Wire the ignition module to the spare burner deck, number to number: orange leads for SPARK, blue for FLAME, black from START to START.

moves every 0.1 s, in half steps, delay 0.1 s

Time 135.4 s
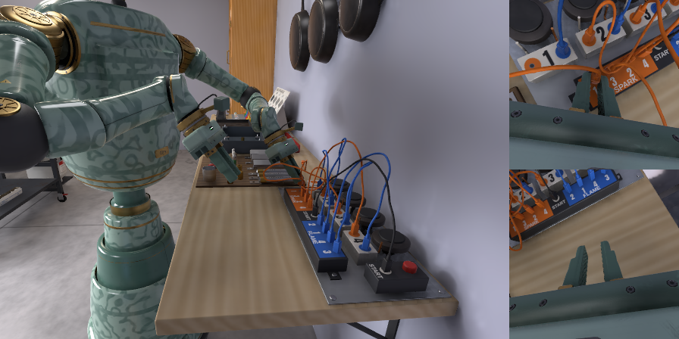C520 R494559396561579490484500401021e424523338 L538584450551579465444500417012e499531540

L503518505
L506518499
L503522496
L500528500
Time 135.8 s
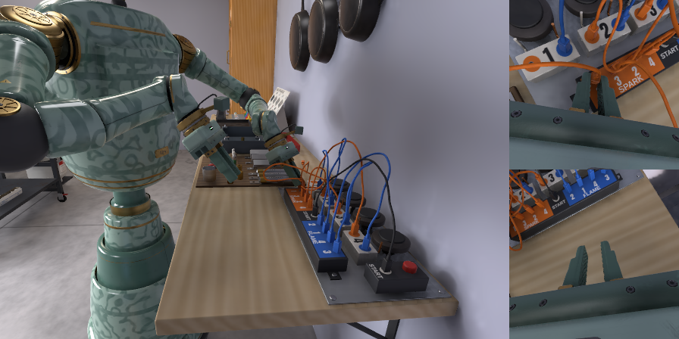C520 R494559396561579490484500401021e424523338 L538587450550579465444499417012e498532540

L501536502
L503542501
L503542501
hold
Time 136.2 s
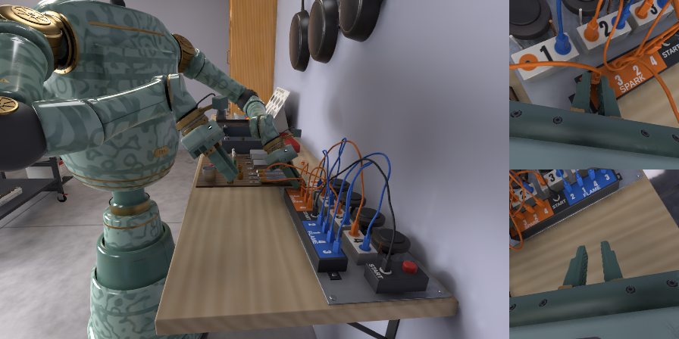C520 R494559396561579490484500401021e424523339 L538589450552577464444499417012e497534540

L501522502
L501508502
L501502502
L501498502
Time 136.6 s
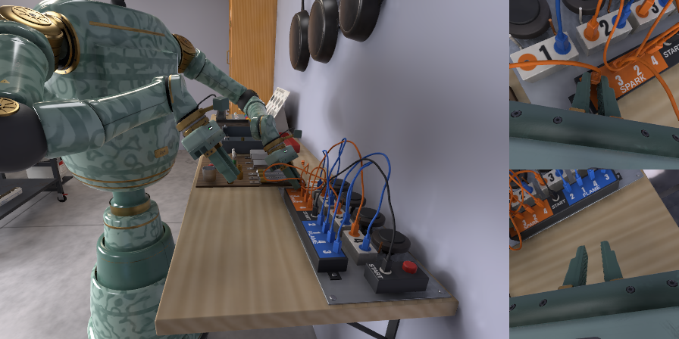C520 R494559396561579490484500401021e424524338 L538589450551578464444499417012e497533540

L501496502
hold
hold
L501496502501500497510
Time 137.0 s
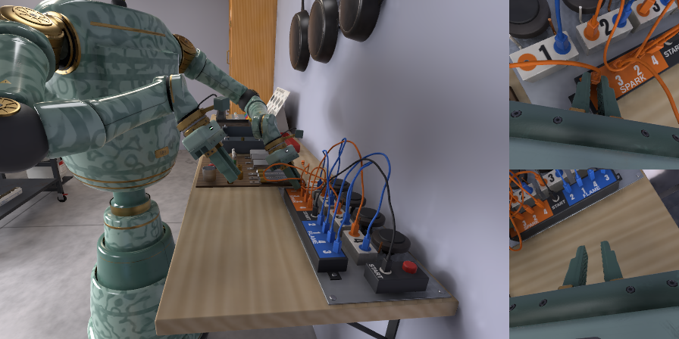C520 R494559396561579490484500401021e424524338 L538589450550579465444499417012e497533540

L501496502501500497509
hold
hold
L492490507
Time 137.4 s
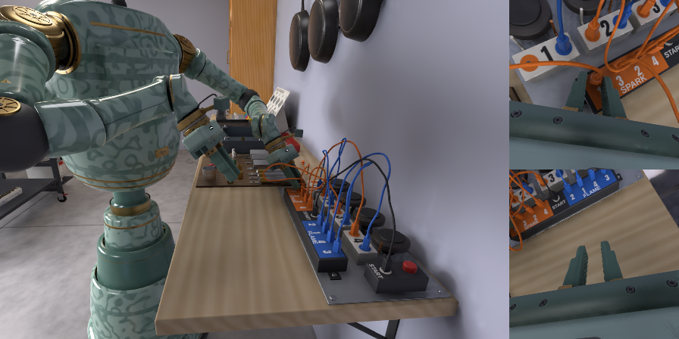C520 R494559396561579490484500401021e424523338 L539589450551579465444500417022e497533540

L482472517
L475456538504502503500
L474450562510506506500e502452554
L479456571519510510500
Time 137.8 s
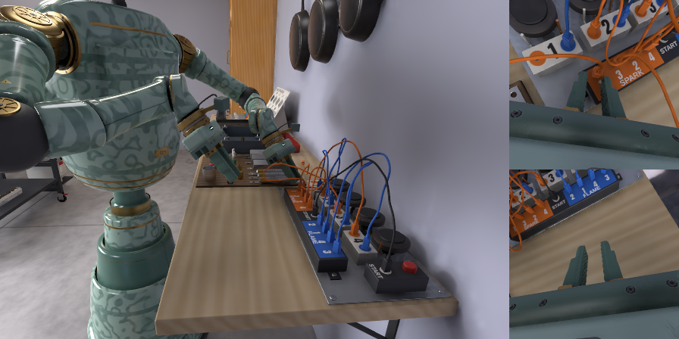C520 R494559396561579490484500401021e424523338 L536584454550579466443500418021e497530544

L487468568526514513500
L494476565529516516500
L500480566532516517500
L502484570532516517509
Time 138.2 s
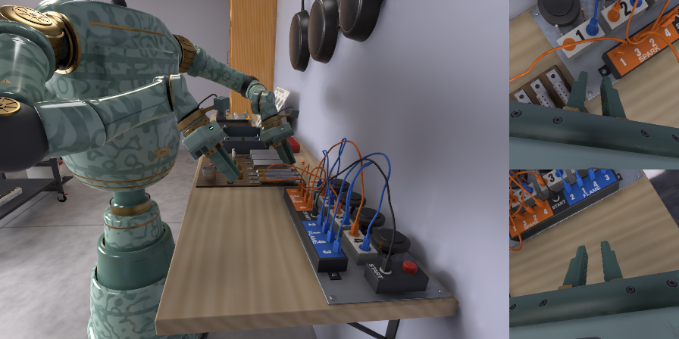C520 R494559396561579490484500401021e424523338 L533576469540588475435508424021e498520553

L504488575532516517500
L508490578532516517500
L510492581532516517500
L514494584534516516500
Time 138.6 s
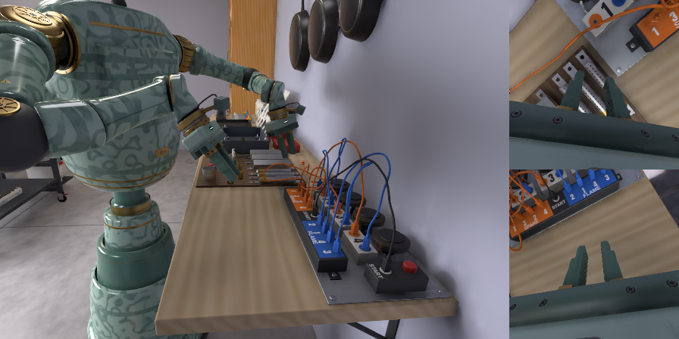C520 R494559396561579490484500401021e424523338 L534573484528596492425516435030e498512558

L515498583534516516500
L520500583532516517500
L521504584532516517500
L522506582531516515500
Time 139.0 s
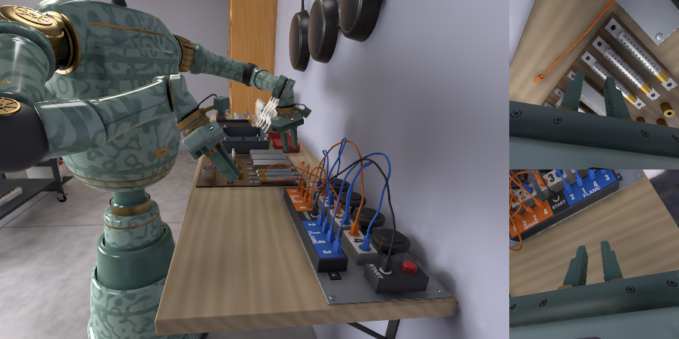C520 R494559396561579490484500401021e424523338 L537573501516598512416520449030e497508560

L524510578531516515500
L527512574531516515500
L528514572533516514500
L527516567533516514500
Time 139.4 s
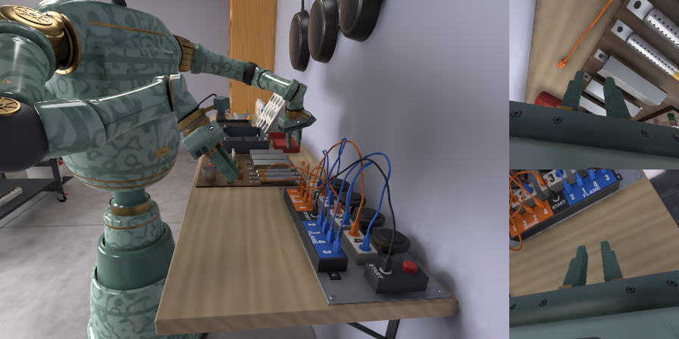C520 R494559396561579490484500401021e424523338 L542575518507594532408519465030e498508560

L527520563531516515500
L528522555531516515500
L527522549533516514500
L526524543533516514500
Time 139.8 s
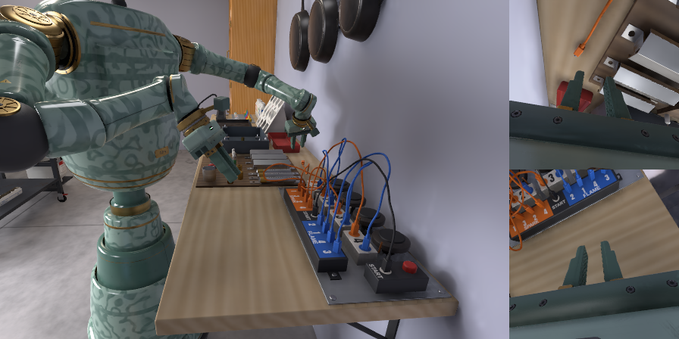C520 R494559396561579490484500401021e424523338 L548579532502585552403514480030e500510555

L525526537531516515500
L524530532530518513500
L524534528530518513500
L519536519526514511500
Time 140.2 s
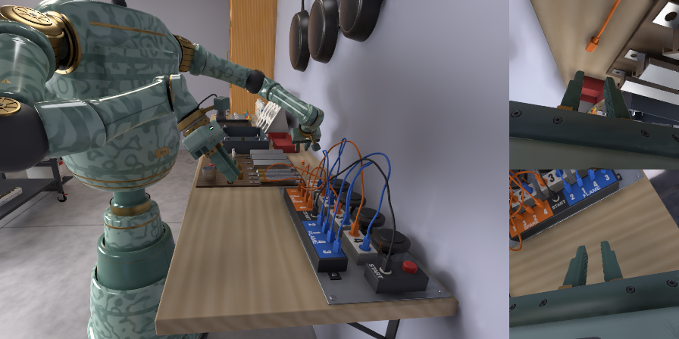C520 R494559396561579490484500401021e424523339 L554584540500571570400506494030e503516546

L515538510517508507500
L510532506508506502500
hold
hold
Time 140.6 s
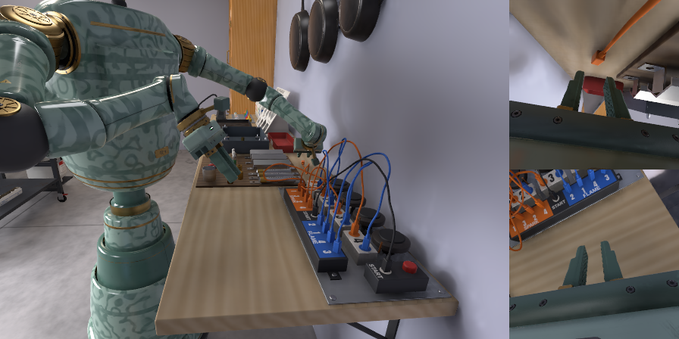C520 R494559396560579490484500401021e424523339 L557592544501561579400499502030e504522536

hold
L499512498
L501524497499502498500
L499524498
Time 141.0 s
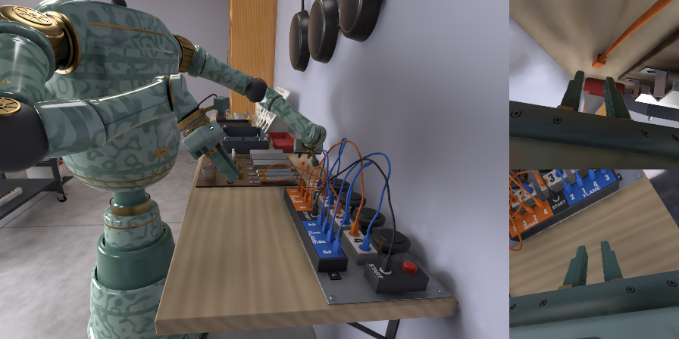C520 R494559396561579490484500401021e424523339 L557593543502561579400500502030e504523536

L499518498
L500514500
L500512500
L500508500
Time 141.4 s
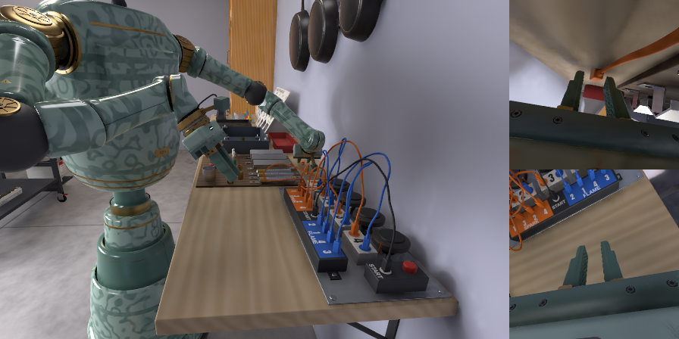C520 R494559396561579490484500401021e424523338 L557597543503561579400500503030e504525534

L499504498
hold
hold
L498502501498500501470
hold
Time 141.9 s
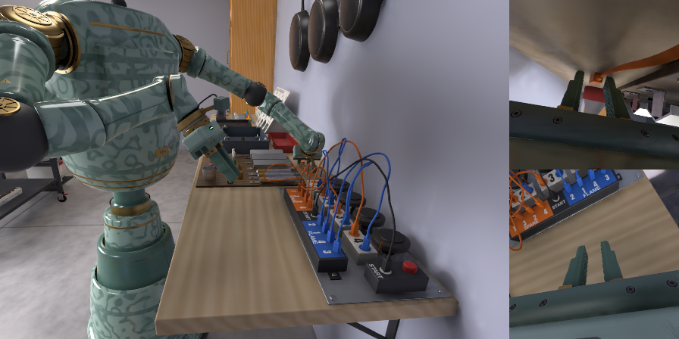C520 R494559396561579490484500401021e424523339 L557598543503561579400500503030e504526533

L500502500
L500502500499500498500
hold
hold
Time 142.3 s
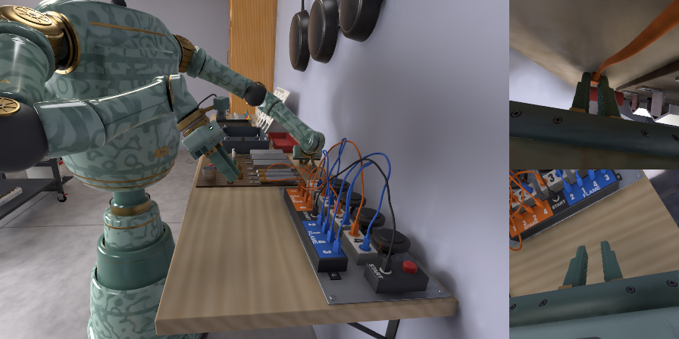C520 R494559396561579490484500401021e424523339 L557598543502562579400500503012e504526533

L496476497
L489448492e505466538
L481422478495498498500e505450547
L477410462490496499500
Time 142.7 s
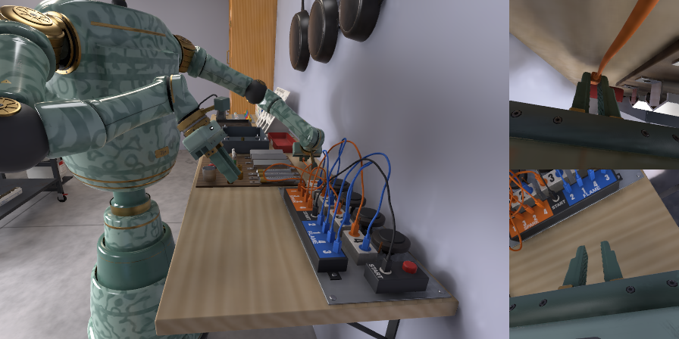C520 R494559396560579490484500401021e424524338 L556594542503562578400500504012e504522537

L478414451481492494500
L481428444471488493500
L484440441466486491500
L484448438463486491500
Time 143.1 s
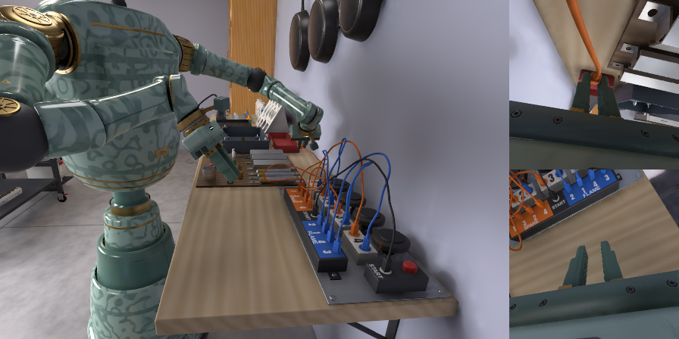C520 R494559396561579490484500401021e424523338 L552577533503572569400505499012e505512545

L486454432463488491500
L486460428463488491500
L487464425464488488500
L488468424465488490500
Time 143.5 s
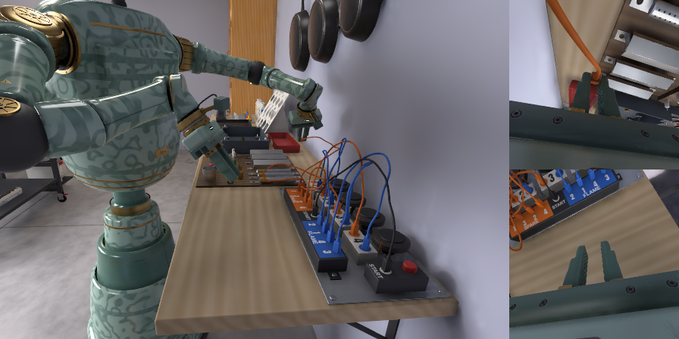C520 R494559396561579490484500401021e424523338 L549567519503587548401511488012e504506549

L490472428463488491500
L492478427463488491500
L491486430465488490500
L495490432464488488500
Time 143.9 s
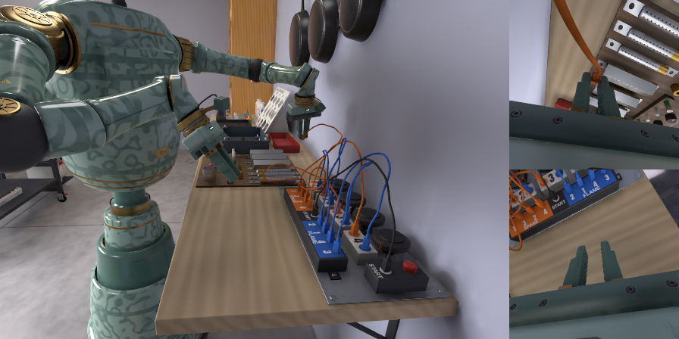C520 R494559396561579490484500401021e424523338 L547562503507597524404513475012e504504551

L495494437462488489500
L497498440463488491500
L498504446463488491500
L501508452464488488500
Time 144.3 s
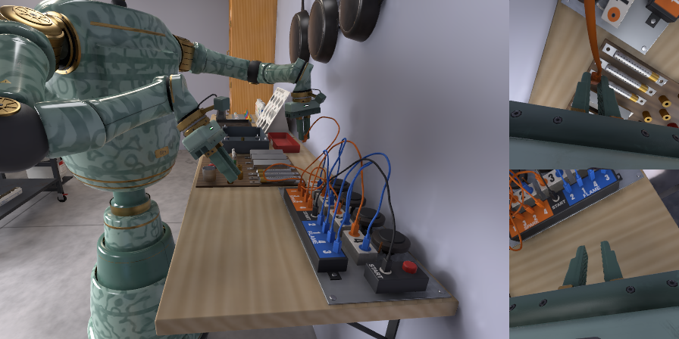C520 R494559396561579490484500401021e424523338 L546561489514599500408513463012e503507552

L502514458464490488500
L504518461464490488500
L505522468464488488500
L508526473464488488500
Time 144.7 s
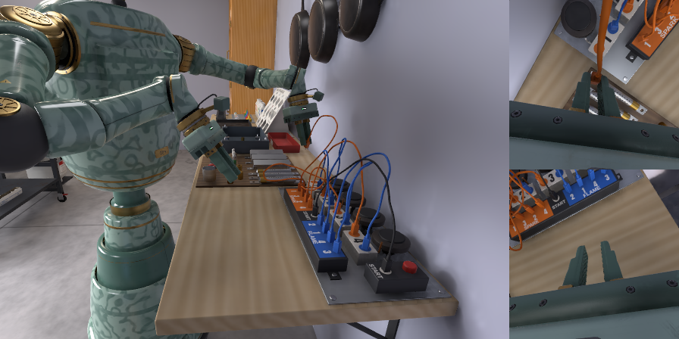C520 R494559396561579490484500401021e424523338 L547563479523594475413509452012e499511556

L510532476464490488500
L511542478465490490500
L516558480474492494500
L523570479484494495500
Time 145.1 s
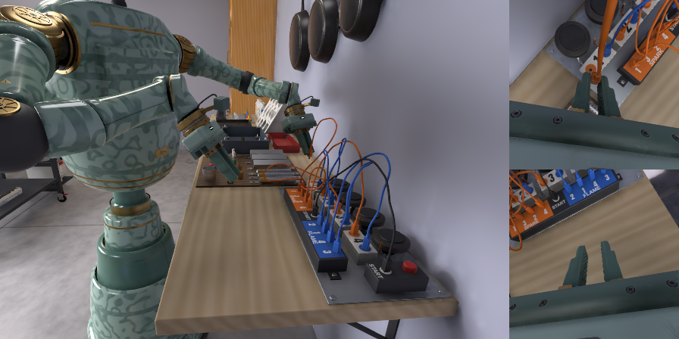C520 R494559396561579490484500401021e424523338 L549570473533583455417502444012e494518560

L521562484
L513546491
L505524497
L500510500
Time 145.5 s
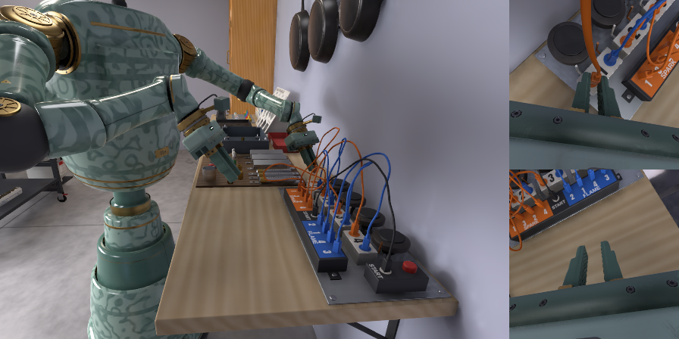C520 R494559396560579490484500401021e424523338 L553583470536579450419499441012e493525556

hold
L500500500
hold
hold
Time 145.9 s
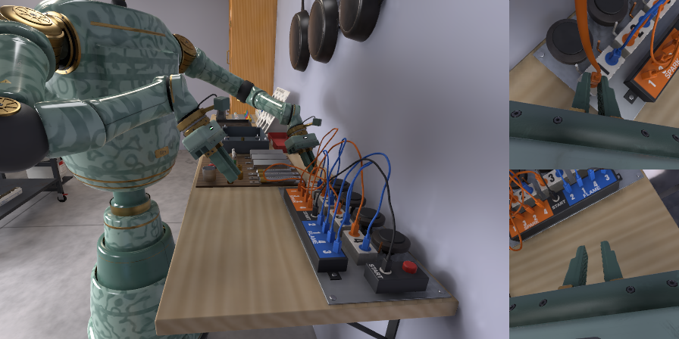C520 R494559396561579490484500401021e424523338 L553584470536579450419500441012e493526556

hold
L496508502
L495518503
L499520498
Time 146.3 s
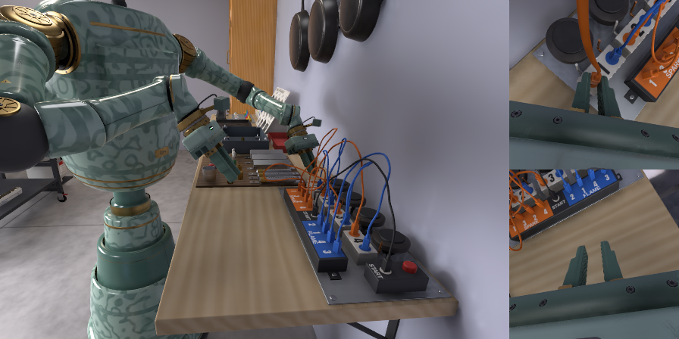C520 R494559396561579490484500401021e424523338 L553585470536579450419500441012e493526556

L503518494
L503520496
L498526501
L498536501
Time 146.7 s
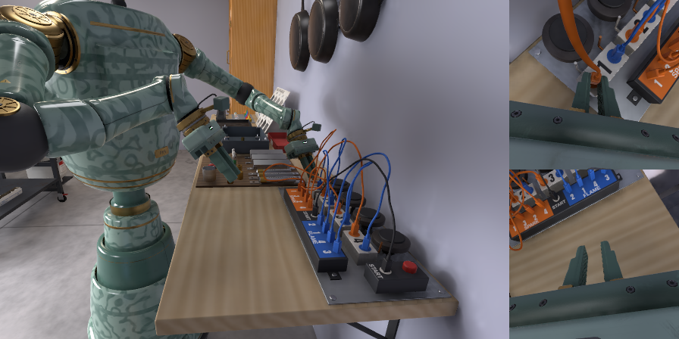C520 R494559396561579490484500401021e424523339 L553588469536578449419500441012e493528555

L498544501
hold
hold
L498520501
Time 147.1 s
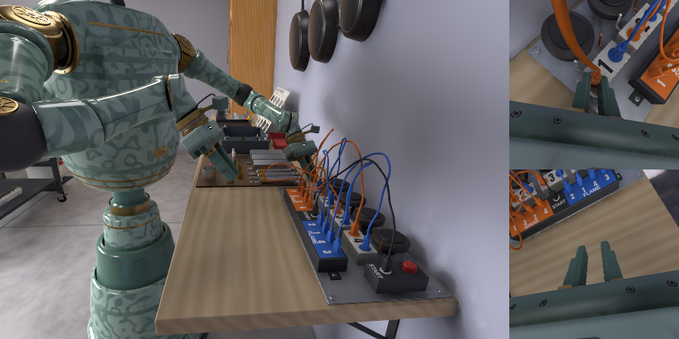C520 R494559396561579490484500401021e424523339 L553590469538577448419500441012e492529555

L498508501
L498502501
L498498501
L498496501
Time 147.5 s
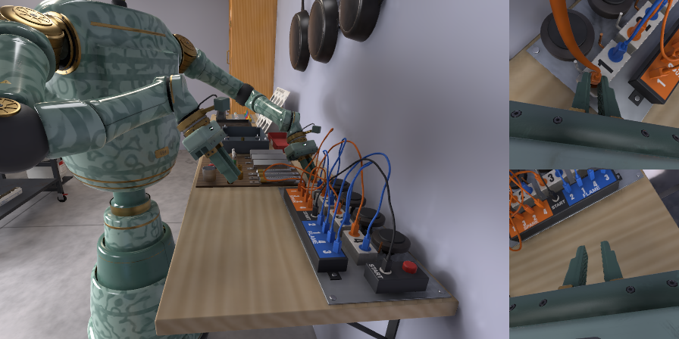C520 R494559396560579490484500401021e424524338 L553590469536578450419500441012e492528554

hold
hold
L498496501500500500510
L498496501500500500509
hold
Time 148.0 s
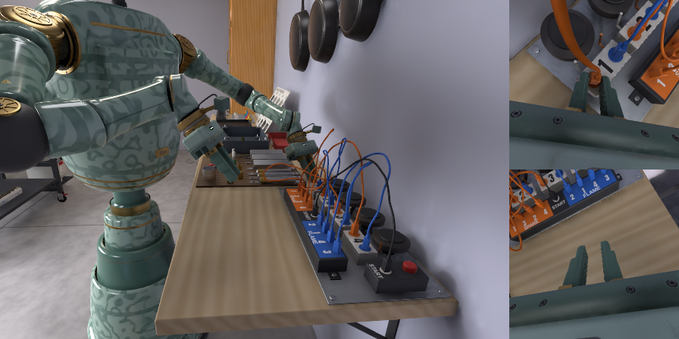C520 R494559396561579490484500401021e424523338 L553590469536579450419499441022e493528554

hold
L494488506
L486468517
L478446530
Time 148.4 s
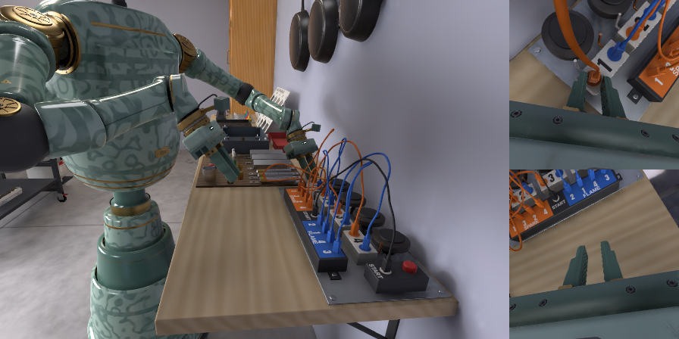C520 R494559396560579490484500401021e424523338 L552588470536579450419499441021e492528555

L470426541
L463416550
L461412553
L459412554
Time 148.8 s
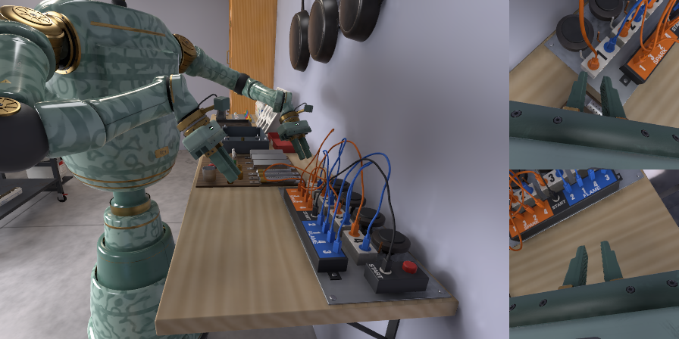C520 R494559396561579490484500401021e424523338 L546572479536579450419500441021e489518566

L456412558
L457416555
L459422554
L466436546500502500500
